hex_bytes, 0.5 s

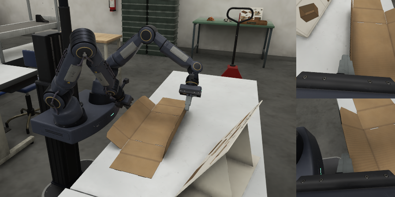R -102 621 1262, 30 77 57, 88 0 -47, 0. L 209 582 1178, -22 76 -61, -94 2 35, 0. Base. Camera 684, 1 41 91, 100 -1 0

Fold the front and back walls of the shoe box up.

85285E79D8337FE7CFFEF6E7B3D9518088007D7FFF800800800
